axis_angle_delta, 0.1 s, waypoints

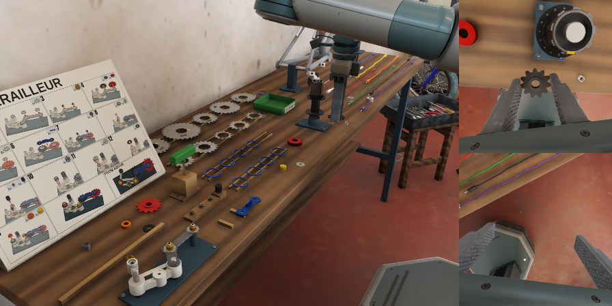R 326 -501 1009, 0 0 -100, -56 -83 0, 128. L 448 41 844, 1 0 -100, 21 -98 0, 46. Base. Camera 55 1179 1323, 50 -74 -46, -83 -56 0

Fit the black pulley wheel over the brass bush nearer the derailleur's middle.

right position: 0.0 -0.1 0.0; rotation: -0.99 0.14 -0.04 0.1
left position: 0.3 9.9 0.7; rotation: 0.09 0.10 0.99 3.2; gripper: 4.1
base: -0.1 0.0 0.0
